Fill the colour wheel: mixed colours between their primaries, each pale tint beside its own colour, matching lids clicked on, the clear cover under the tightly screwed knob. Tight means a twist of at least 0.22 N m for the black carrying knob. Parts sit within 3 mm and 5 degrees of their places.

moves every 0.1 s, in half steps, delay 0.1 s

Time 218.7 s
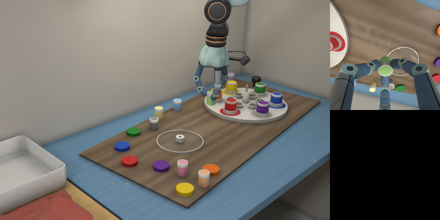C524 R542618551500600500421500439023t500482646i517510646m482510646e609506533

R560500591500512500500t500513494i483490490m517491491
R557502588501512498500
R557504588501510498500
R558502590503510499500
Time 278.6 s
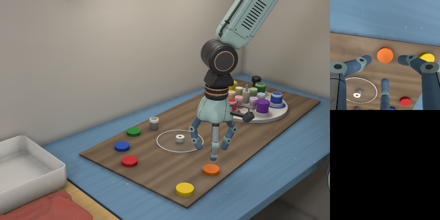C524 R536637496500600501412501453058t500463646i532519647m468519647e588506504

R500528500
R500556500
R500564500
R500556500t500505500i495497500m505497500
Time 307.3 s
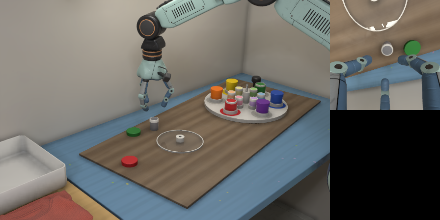C524 R492634562501600500400501499057t500463646i531518646m469518646e566538532

R448510450
R463508464
R481504482
hold
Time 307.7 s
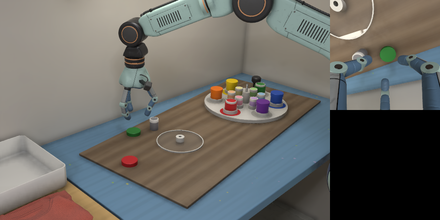C524 R481637552500600500400500503057t500463646i531518646m469518646e559547527

hold
hold
R500528500
R500556500
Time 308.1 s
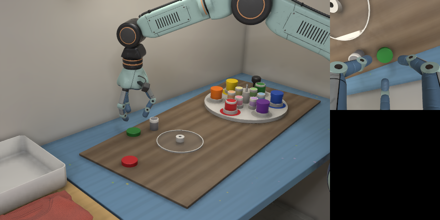C524 R480637551500600500400500503057t500463646i531518646m469518646e559548526

R499564502
R499556502t500505500i496497500m504497500
R500538500t500501500i499499500m501499500
R501520498t500506499i492495498m508495498
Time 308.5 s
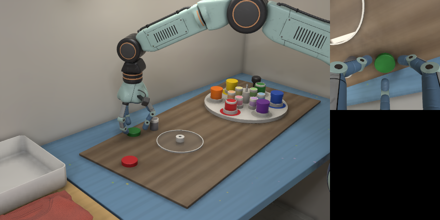C524 R480649551500600500400500503056t500464646i531518646m469518646e556554527

Rt500504500i496498500m504498500
hold
Rt500503500i498499501m502499501
Rt500504501i497498501m503498501
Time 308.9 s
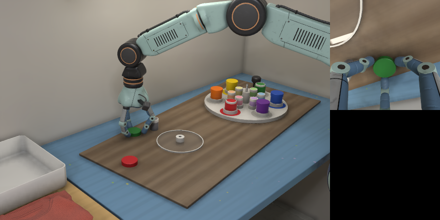C524 R480651551500600500400500503044t500469646i525515646m474515646e556555527

Rt500505500
R500504500t500501500i499499500m501500500
Rt500507497i491495496m509495496
Rt500512495i484491493m516491493
Rt500516494i480489491m520489491
Rm519490492
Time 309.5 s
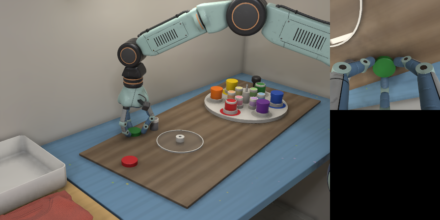C524 R480651551500600500400500503041t500470646i524513646m476513646e556555527

Ri482490492
hold
hold
R498474499
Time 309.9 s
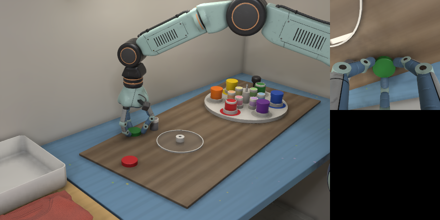C524 R480651551500600500400500503040t500471646i523513646m476513646e556555527

R502444501
R520424514500496500500
R539424528500492500500
R563440542500490500500
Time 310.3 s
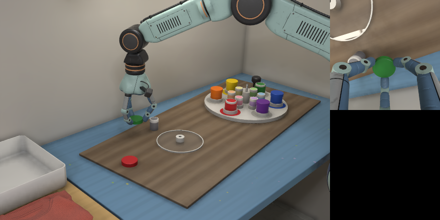C524 R483639553500600500400500501039t500471646i523513646m476514646e559548527

R581460555500490500500
R587470561501490498500
R587472561501490498500
R588472559499490497500
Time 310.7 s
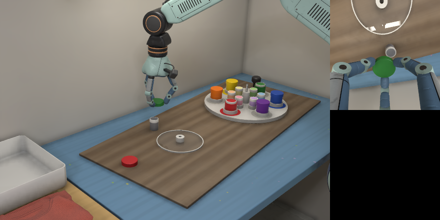C524 R500630565499600500400499493039t500471646i523513646m476514646e570532532

R590470560499490497500
R587472561500490500500
R589472562501490498500
R589472562501490498500
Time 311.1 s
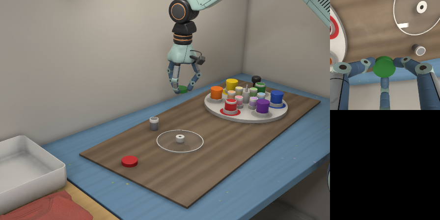C524 R520624578499600500401499485039t500471646i523513646m476514646e582521536

R588474559501490498500m518489492
R588484559501490498500
R589496562499490497500
R589506562499492497500
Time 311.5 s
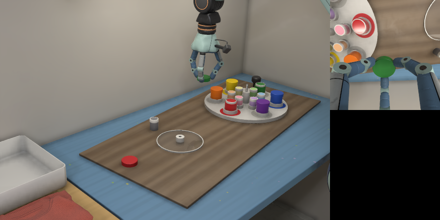C524 R540620591499600500403499478039t500471646i523513646m476513646e593514539

R590516560501492498500
R591518561503490499500
R589518562501490498500
R589518562501490498500
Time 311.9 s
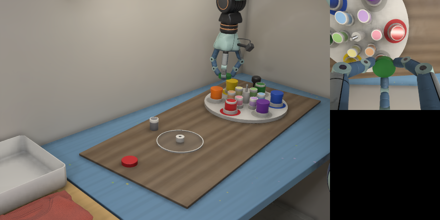C524 R562623606500600500405500470039t500471646i523513646m476513646e602513546

R591520561500490500500
R591518561500490500500
R590518560501490498500
R585518557501490498500
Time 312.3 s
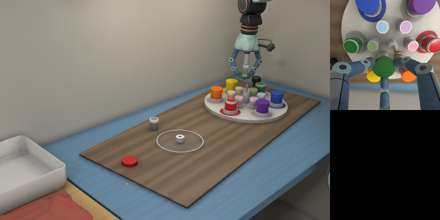C524 R580627617499600499407499463039t500471646i523513646m476513646e607515552

R576518552503492499500
R558522539503496499500
R538524525
R519516511
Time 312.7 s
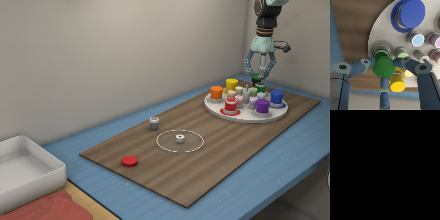C524 R595631627499600500409499459039t500471646i523513646m476513646e613518559

hold
R500500500
hold
R498502499
R498512496
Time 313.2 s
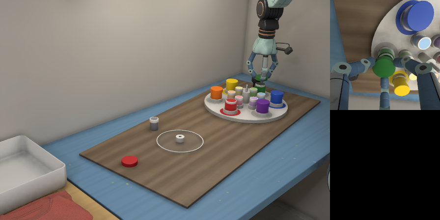C524 R596633628500600500409500459039t500471646i523513646m476513646e613519560

R497522493
R498522496
R498520499i484489492
R500518500
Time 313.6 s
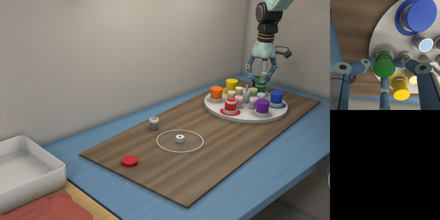C524 R596637627500600500409500459039t500471646i523513646m476513646e613521562

R502516501
hold
R500506500
hold
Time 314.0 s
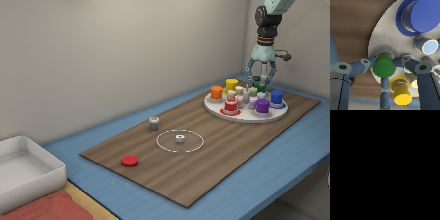C524 R596639627500600500409500459039t500471646i523513646m476513646e612522562

hold
R500504500t500511496i487492494m514492494
R500502500t500504499i495497499m505497499
Rt500499500i501500500m499500500
R500500500t500497500i503501500m497502500
Rt500495500i504502500m496503500
R500494500t500493500i507505500m494504500
R500470500t500496500
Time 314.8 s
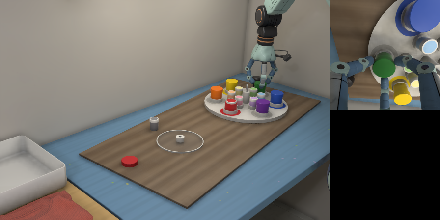C524 R596639627500600500409500459048t500466646i527514646m472515646e612522562

R494448494
R470450468
R444462441m499501500
R431478429m500501500
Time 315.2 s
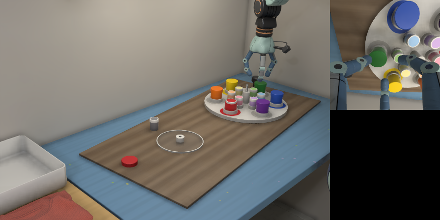C524 R591629623500600500409500459057t500463646i532518646m468518646e612517557

R427488424
R426492421
R426492421
R426492421
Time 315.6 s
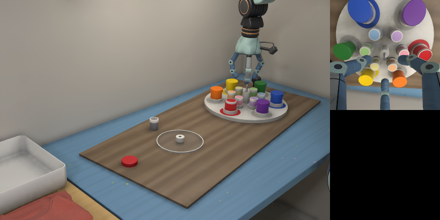C524 R575626606500600501409501459058t500463646i532518646m468518646e607511547

R426492421
R426492421
R426492421
R426494421
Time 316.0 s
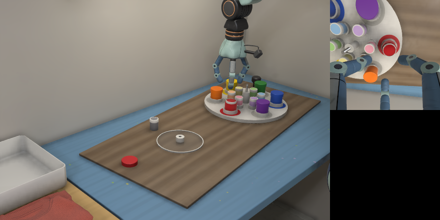C524 R559625589500600501409501459058t500463646i532518646m468518646e603508538

R426492421
R426492421
R426494421497500501500
R428502422
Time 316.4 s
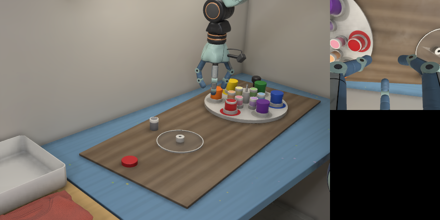C524 R542623571501600501409501459058t500463646i532518646m468518646e598507531

R428510422
R428516422
R427516424
R428518422
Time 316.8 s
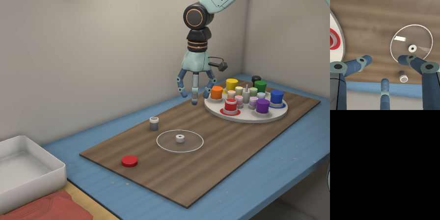C524 R526625555501600501409501459058t500463646i532518646m468518646e590510526

R428518422
R428518422
R428518422
R428518422
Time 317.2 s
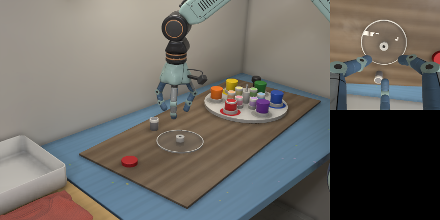C524 R510629538501600501409501459058t500463646i532518646m468518646e580516521

R428518425
R428518422
R428518422
R432518427
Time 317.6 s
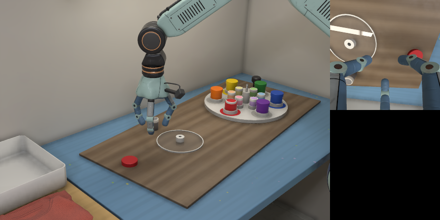C524 R494633521501600501409501459058t500463646i532518646m468518646e569525514

R439516434
R450512447
R464508462
R482504480
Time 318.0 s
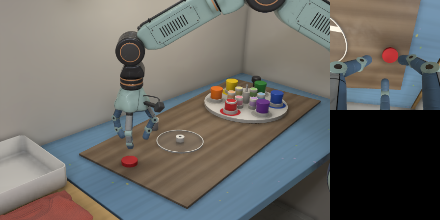C524 R481636508501600501409501459058t500463646i532518646m468518646e560536507

hold
hold
hold
R500530500
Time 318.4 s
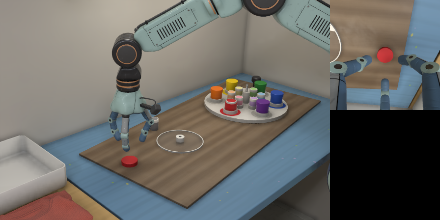C524 R480636506500600500409500459058t500463646i532518646m468518646e559539506

R498558499
R498564499
R500556500t500505500i495497500m505497500
R502536501t500501500i499499500m501499500
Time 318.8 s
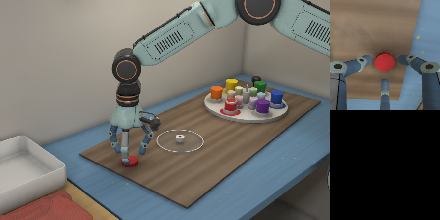C524 R480648506500600500409500459058t500463646i532518646m468518646e556544506

R500518500t500506499i492495498m508495498
R499506502t500504500i496498500m504498500
hold
R500502500t500503501i498499501m502499501
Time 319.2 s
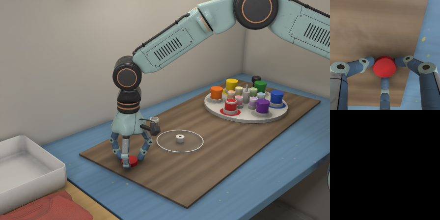C524 R480651506500600500409500459045t500469646i526515646m474515646e555546506

Rt500504501i497498501m503498501
hold
Rt500503499i497498499m503498499
R500500500t500509496i489494495m511494495
R500478500t500514494i482490491m518490491
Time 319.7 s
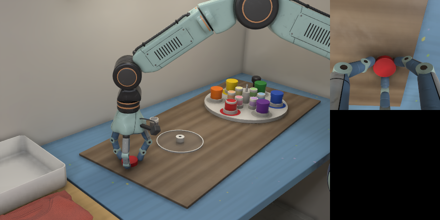C524 R480651506500600500409500459042t500470647i525514647m475514647e555546506

R502450504t500515494i481489491m519489491
R520438521i482490492
R543442542498502499500
R560458559
